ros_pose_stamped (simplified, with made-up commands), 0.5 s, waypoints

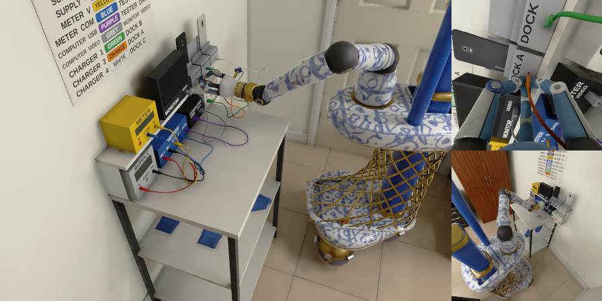R 724 60 1003, 94 -34 2, 9 20 -97, 0, tips 0 -8 146, 5 8 145, -6 1 144. Base. Camera 467 1266 1749, 11 -73 -67, -99 -11 -4
pose: {position: {x: 0.7241, y: 0.0601, z: 1.0027}, orientation: {x: -0.338, y: 0.615, z: -0.533, w: 0.473}}
gripper: {position: 0.0000}
thumb: {thumb_x: 0.0000, thumb_y: -0.0083, thumb_z: 0.1459}
index: {index_x: 0.0046, index_y: 0.0082, index_z: 0.1449}
middle: {middle_x: -0.0056, middle_y: 0.0011, middle_z: 0.1435}
base: {forward: 0.0000, left: 0.0000, turn_left: 0.000}

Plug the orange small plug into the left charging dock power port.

pose: {position: {x: 0.7284, y: 0.0586, z: 1.0011}, orientation: {x: -0.335, y: 0.616, z: -0.531, w: 0.476}}
gripper: {position: 0.0017}
thumb: {thumb_x: 0.0000, thumb_y: 0.0067, thumb_z: 0.1375}
index: {index_x: -0.0081, index_y: -0.0065, index_z: 0.1340}
middle: {middle_x: 0.0090, middle_y: -0.0054, middle_z: 0.1338}
